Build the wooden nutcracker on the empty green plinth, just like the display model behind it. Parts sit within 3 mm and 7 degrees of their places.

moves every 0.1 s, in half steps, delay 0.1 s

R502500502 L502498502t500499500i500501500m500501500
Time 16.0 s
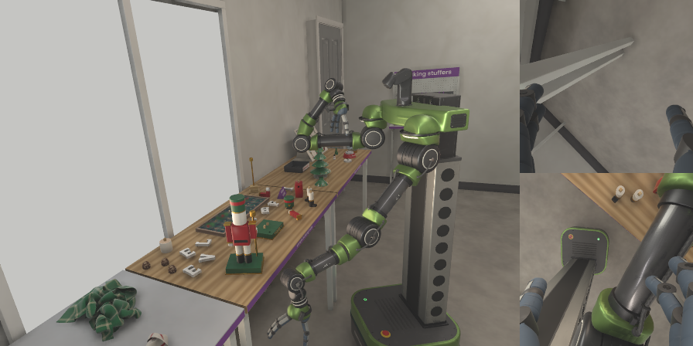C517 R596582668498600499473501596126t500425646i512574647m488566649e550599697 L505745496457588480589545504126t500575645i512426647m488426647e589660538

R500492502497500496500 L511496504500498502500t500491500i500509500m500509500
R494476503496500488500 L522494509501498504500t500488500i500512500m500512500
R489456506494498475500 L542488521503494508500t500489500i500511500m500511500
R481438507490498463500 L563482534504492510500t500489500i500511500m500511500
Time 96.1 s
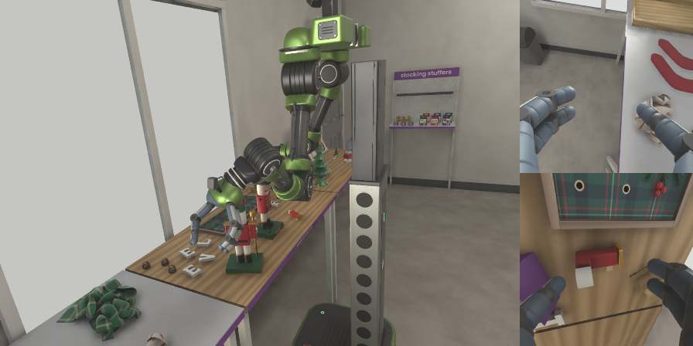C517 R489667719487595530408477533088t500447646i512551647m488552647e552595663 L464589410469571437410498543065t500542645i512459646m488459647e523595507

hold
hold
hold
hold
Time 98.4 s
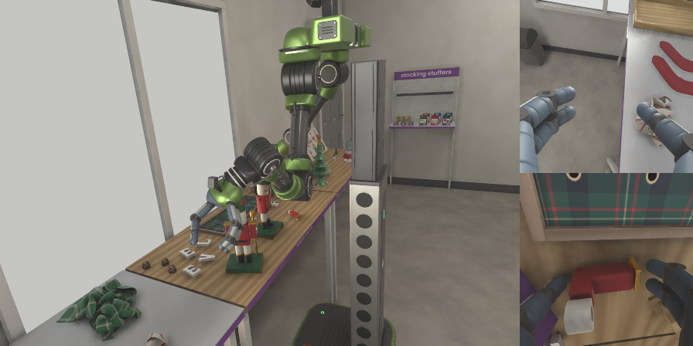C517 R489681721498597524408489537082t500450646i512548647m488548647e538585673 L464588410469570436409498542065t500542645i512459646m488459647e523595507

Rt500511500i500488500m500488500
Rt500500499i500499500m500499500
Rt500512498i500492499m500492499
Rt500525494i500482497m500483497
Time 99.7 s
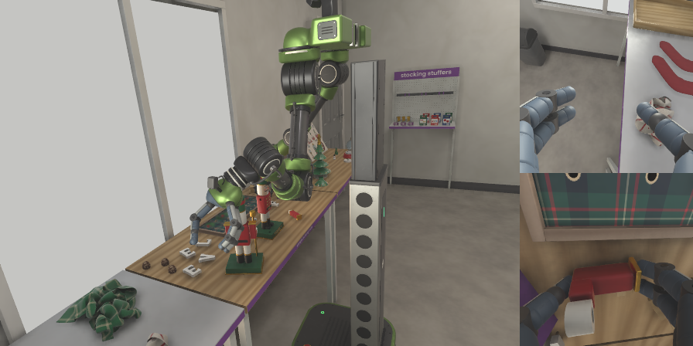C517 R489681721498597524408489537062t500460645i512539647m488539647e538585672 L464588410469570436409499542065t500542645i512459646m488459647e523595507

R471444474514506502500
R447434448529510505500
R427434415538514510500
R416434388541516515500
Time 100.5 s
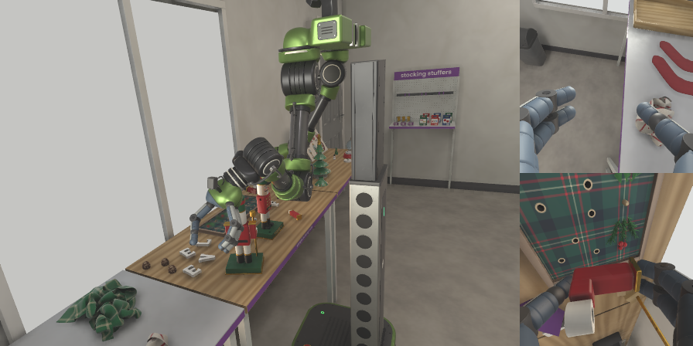C517 R469664694491584553416465542062t500460645i512539647m488539647e542592652 L464588410469570436409499542065t500542645i512459646m488459647e523595507

R442468335516518522500
R444464335514520520500
R448456336512520520500
R450448338510522521500
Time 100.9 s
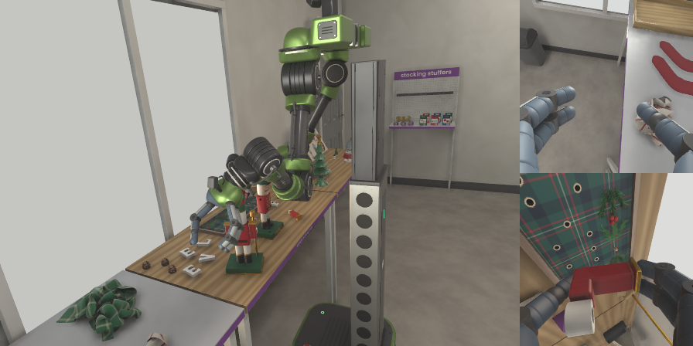C517 R461659672488578561424453546062t500460645i512539647m488539647e540592645 L464588410469570436409499542065t500542645i512459646m488459647e523595507

R459440339506522521500
R467434339504524522500
R479434337502522524500
R491436335502518526500
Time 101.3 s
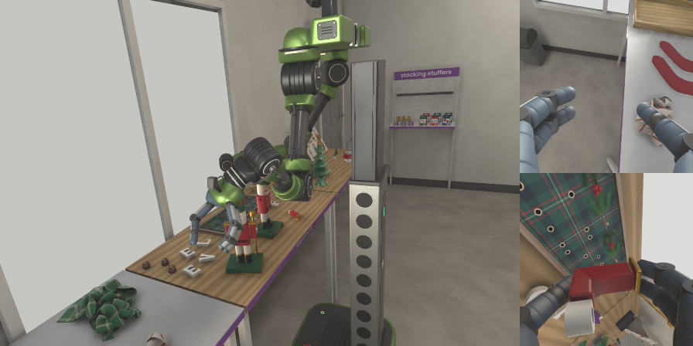C517 R453649643487574566438442553062t500460645i512539647m488539647e534588632 L464588410469570436409499542065t500542645i512459646m488459647e523595507

R508446332507510531500
R524460330514502534500
R542476331525492540500
R557492332534482547500
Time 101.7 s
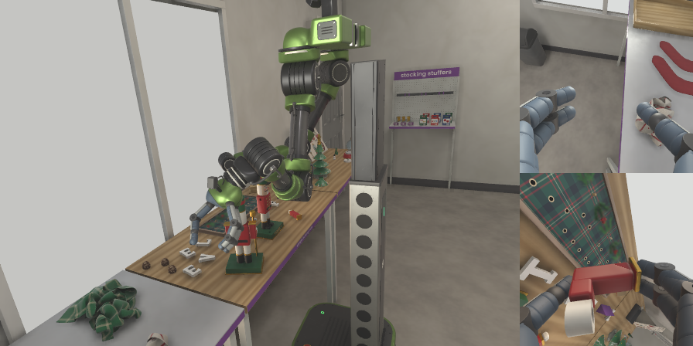C517 R454642620479568570450431552062t500460645i512539647m488539647e536588624 L464588410469570436409499542065t500542645i512459646m488459647e523595507

R569504346543472554500
R576510361548464557500
R586516386551458560500
R592518409547454561500
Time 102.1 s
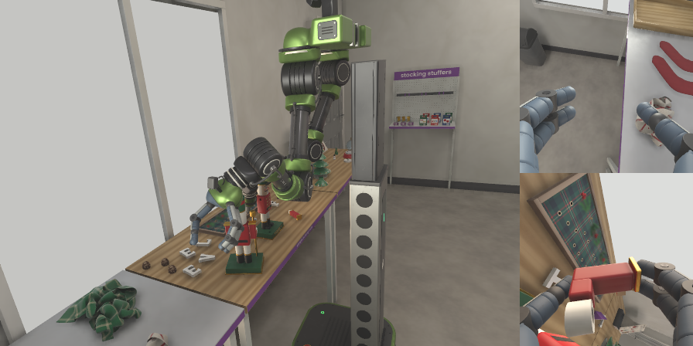C517 R463642597453541578466410527062t500460645i512539647m488539647e548591614 L464588409469570436409498542065t500542645i512459646m488459647e523595507

R599522439543452562500
R602524465536454559500
R592522493526462548500
R575516514518472535500
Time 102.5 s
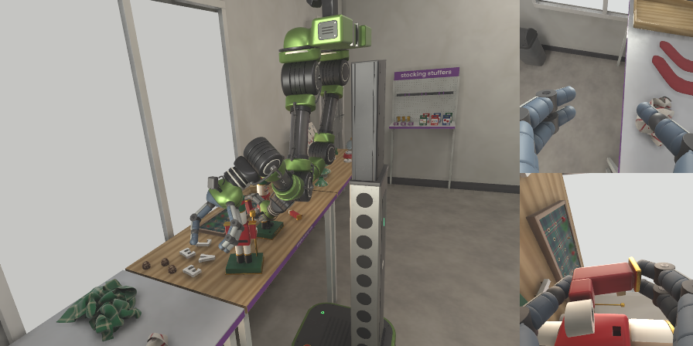C517 R479645587426500567498400497062t500460645i512539647m488539647e566597616 L465588410469570436409498542065t500542645i512459646m488459647e523595507

R548508518510482523500
R525504514
hold
hold
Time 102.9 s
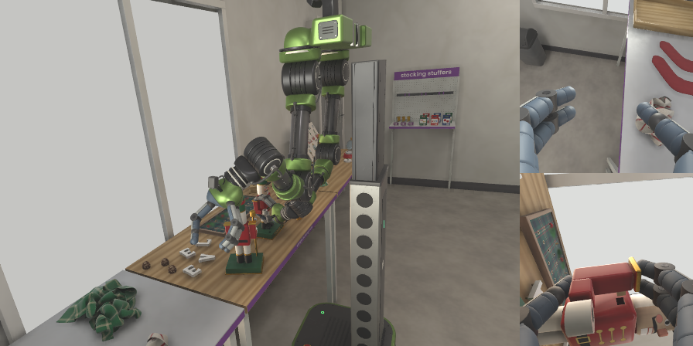C517 R485646589421490561508400494062t500460645i512539647m488539647e571599621 L465588410469570436409498542065t500542645i512459646m488459647e523595507

hold
hold
hold
hold
R503500504
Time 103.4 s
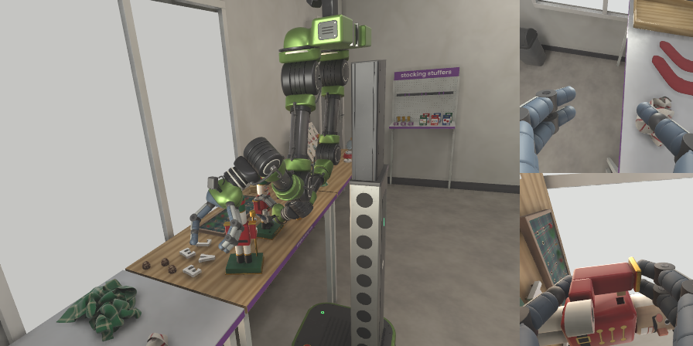C517 R485646589421490561508401493062t500460645i512539647m488539647e571600621 L464588410469570436409498542065t500542645i512459646m488459647e523595507

R503500506t500533492i500471493m500472493
hold
hold
hold
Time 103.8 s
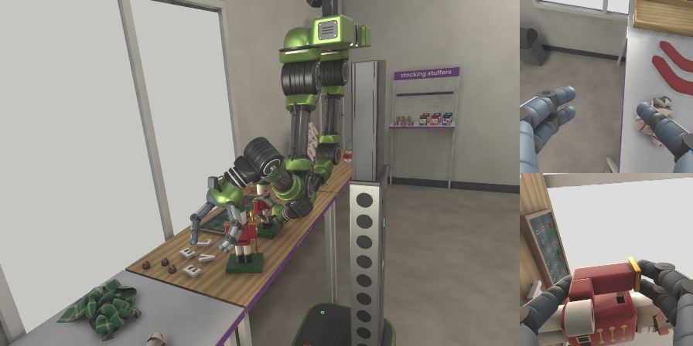C517 R485646589421490561508401493062t500460645i512539646m488539646e572600622 L464588410469570436409498542065t500542645i512459646m488459647e523595507

hold
R505498505
R506498509500500498500
R508498513
R508498513
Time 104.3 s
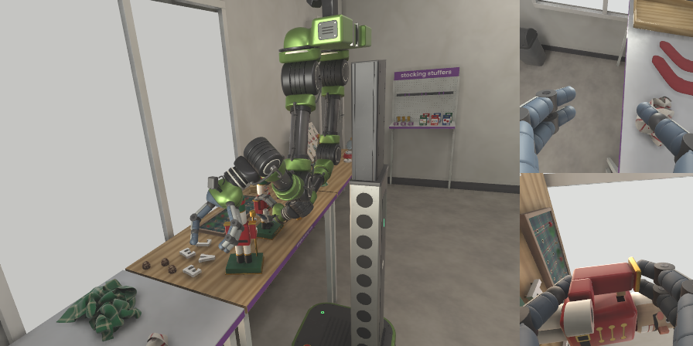C517 R485646590421490561507400493062t500460645i512539646m488539646e572600622 L464588410469570436409498542065t500542645i512459646m488459647e523595507

R506498511
R506498511
R506498511
R508498513
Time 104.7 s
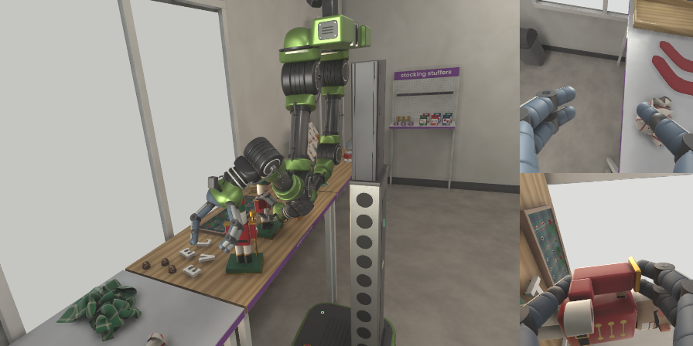C517 R486646592421491561507400493062t500460645i512539646m488539646e573600624 L464588410469570436409498542065t500542645i512459646m488459647e523595507

hold
R505498507
hold
hold
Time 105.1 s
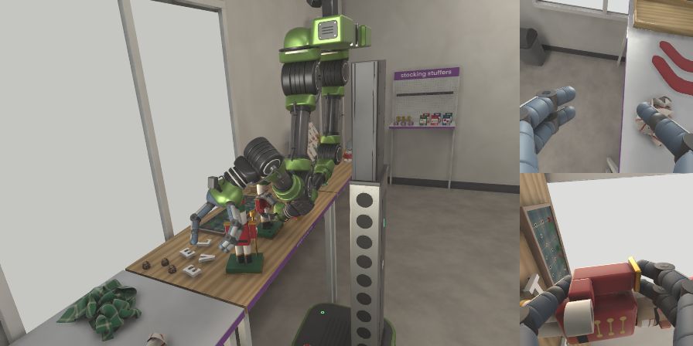C517 R487646593421491561507400493062t500460645i512539646m488539646e574601626 L464588410469570436409498542065t500542645i512459646m488459647e523595507

hold
R503500504
R503500508500498502500
R506500511
R506500513
R508500513
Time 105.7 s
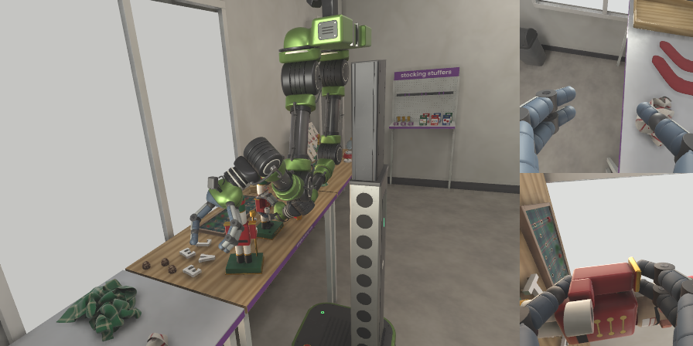C517 R487646593421490560508401493062t500460645i512539646m488539646e575601627 L464588410469570436409498542065t500542645i512459646m488459647e523595507

hold
hold
hold
R502500502
